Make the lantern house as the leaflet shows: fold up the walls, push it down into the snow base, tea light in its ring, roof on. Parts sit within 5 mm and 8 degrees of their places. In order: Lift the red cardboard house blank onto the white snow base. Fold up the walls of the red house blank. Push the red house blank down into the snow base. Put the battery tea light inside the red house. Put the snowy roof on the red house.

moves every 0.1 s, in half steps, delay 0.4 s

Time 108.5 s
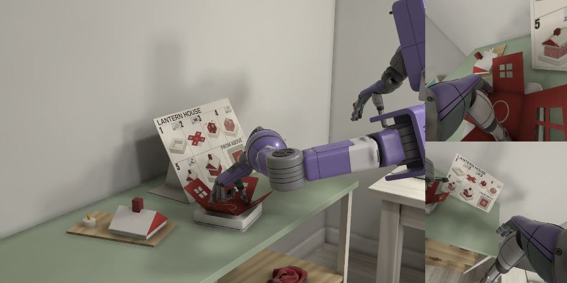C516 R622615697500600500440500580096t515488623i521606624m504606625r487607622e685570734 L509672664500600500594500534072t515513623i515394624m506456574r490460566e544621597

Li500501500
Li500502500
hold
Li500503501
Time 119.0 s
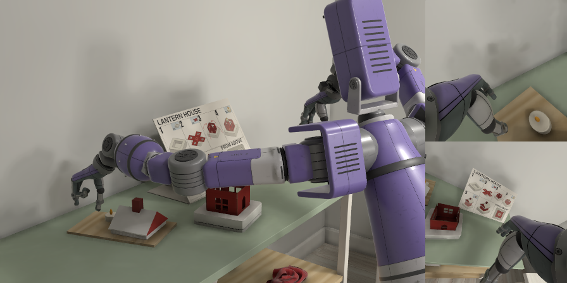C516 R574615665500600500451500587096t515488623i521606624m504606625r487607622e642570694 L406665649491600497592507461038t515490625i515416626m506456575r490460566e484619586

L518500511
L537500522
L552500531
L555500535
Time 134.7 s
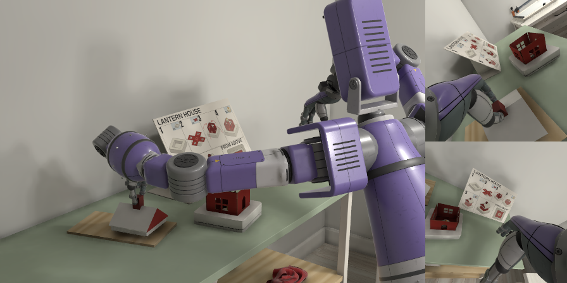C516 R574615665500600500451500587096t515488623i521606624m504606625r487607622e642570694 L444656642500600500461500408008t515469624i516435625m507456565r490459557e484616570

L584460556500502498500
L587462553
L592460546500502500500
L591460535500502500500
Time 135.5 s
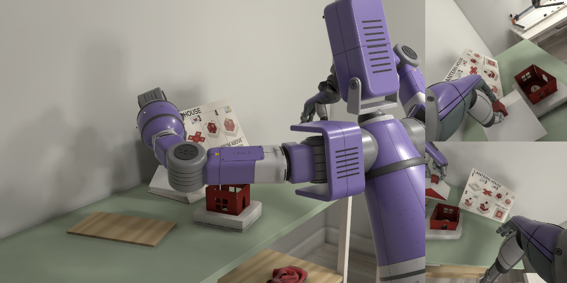C516 R574615665500600500451500587096t515488623i521606624m504606625r487607622e642570694 L472635660500600500459500409009t515469624i516435625m507455563r490457556e483611574

L597480502
L583504502500502500500
L555530501
L524546500
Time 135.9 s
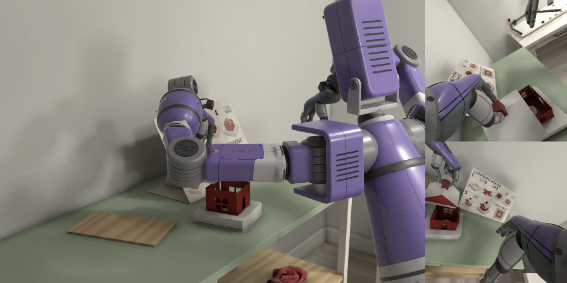C516 R574616665500600500451500587096t515488623i521606624m504606625r487607622e642570694 L495626664500600500458500409009t515469624i516435625m507455563r490457556e483609577

L504534499
hold
hold
hold
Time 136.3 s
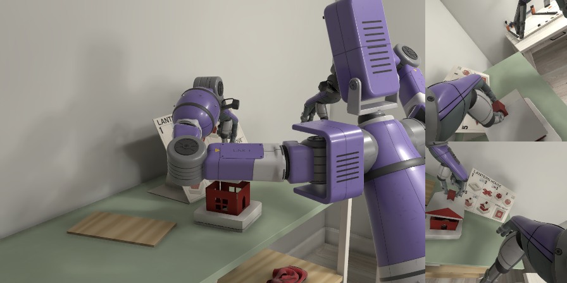C516 R574615665500600500451500587096t515488623i521606624m504606625r487607622e642570694 L510628664499600500457499410009t515469624i516435625m507455563r490457556e483609578

hold
L496510497502500498500
L494520497504500499500
L496524497
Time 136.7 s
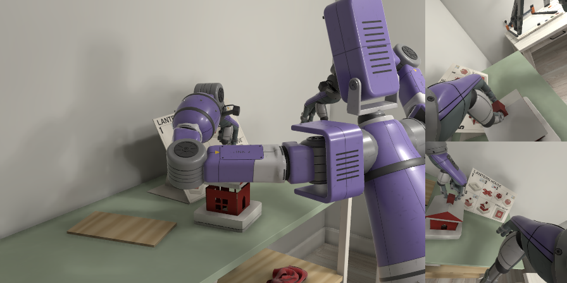C516 R574615665500600500451500587096t515488623i521606624m504606625r487607622e642570694 L510631664500600500457500410009t515469624i516435625m507455563r490457556e483610576

L500524498
L500524500
L500524500
L500516500
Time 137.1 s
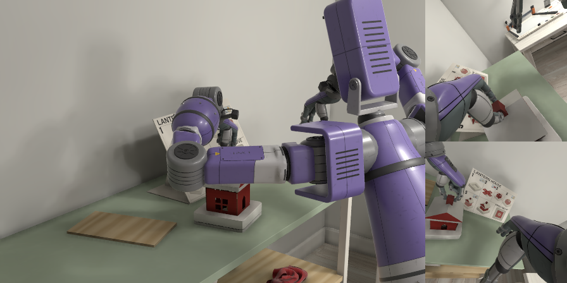C516 R574615665500600500451500587096t515488623i521606624m504606625r487607622e642570694 L509634664500600502457502410009t515469624i516435625m507455563r490457556e483611575

hold
hold
L500502500t501494499i501506499
L500500500t501500500i500500501
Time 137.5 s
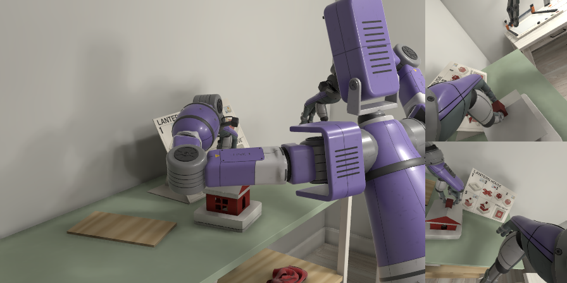C516 R574615665500600500451500587096t515488623i521606624m504606625r487607622e642570694 L510639664500600502457502410009t515469624i516435625m507455563r490457556e483613573

Lt500501500i500499500
Lt500502500i500499500
Lt500502500i500498499
L500496500t500503500i500497500
L500476500t500510500i500491500m500501504r500501504
L499452496t500515500i500487500m500500506r500501505
L499434482t500518500i500483500m500500506r500501506
L500428462t500515500i500486500m500500506r500501506
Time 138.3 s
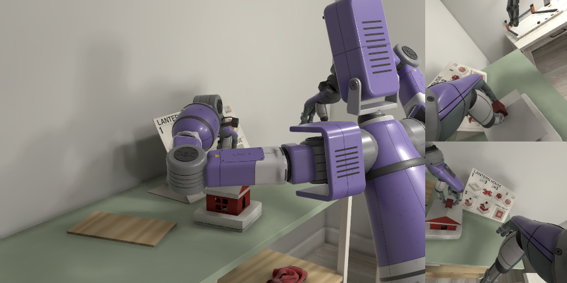C516 R574615665500600500451500587096t515488623i521606624m504606625r487607622e642570694 L510639664500600502457502410012t515471624i515433626m507455563r490457556e483613573

L500438437i500492500m500501505r500501505e505474456
L499452421
L500462417
L500466417
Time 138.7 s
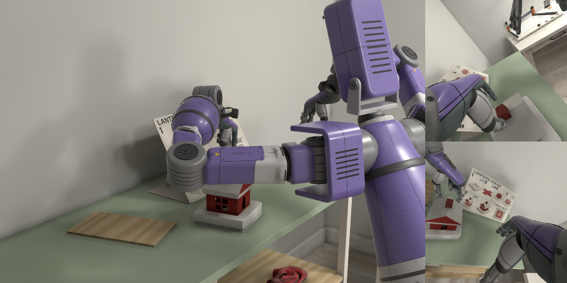C516 R574615665500600500451500587096t515488623i521606624m504606625r487607622e642570694 L509630662500600502457502410034t515486625i515418625m507456569r490459561e483610574

L499470433
L500478451
L500488474
hold
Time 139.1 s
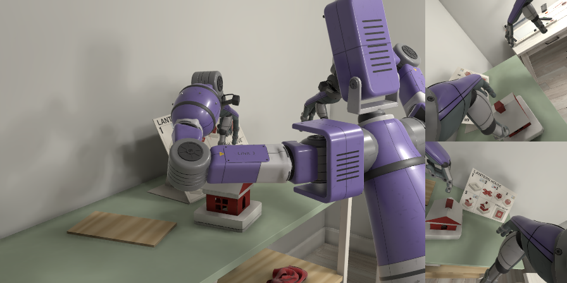C516 R574615665500600500451500587096t515488623i521606624m504606625r487607622e642569694 L509620649500600502457502410047t515495625i515411625m507457574r490460566e485606562

hold
hold
hold
hold
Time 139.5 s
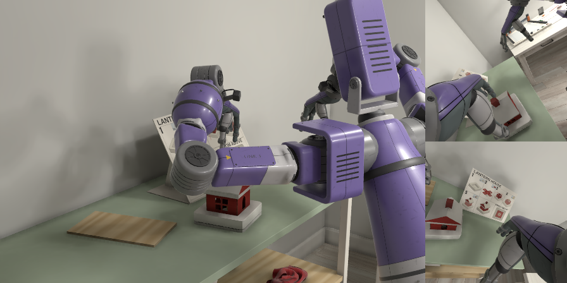C516 R574615665500600500451500587096t515488623i521606624m504606625r487607622e642569694 L509614636500600502457502410047t515496625i515411625m507457574r490460566e488605552

hold
hold
hold
hold
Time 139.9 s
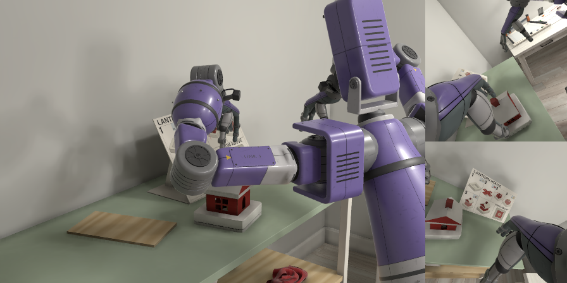C516 R574615665500600500451500587096t515488623i521606624m504606625r487607622e642569694 L509614636500600502457502410047t515495625i515411625m507457574r490460566e487605552

hold
hold
hold
hold
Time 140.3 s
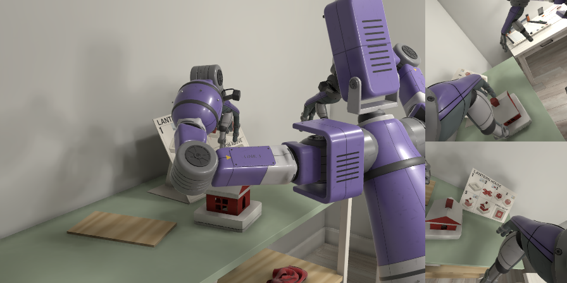C516 R574615665500600500451500587096t515488623i521606624m504606625r487607622e642569694 L509614636500600502457502410047t515495625i515411625m507457574r490460566e487605552

hold
hold
hold
hold
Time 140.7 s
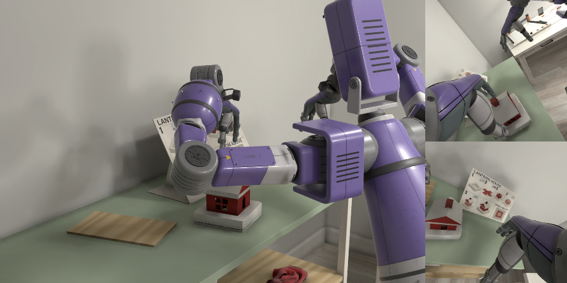C516 R574615665500600500451500587096t515488623i521606624m504606625r487607622e642569694 L509614636500600502457502410047t515495625i515411625m507457574r490460566e487605552

done
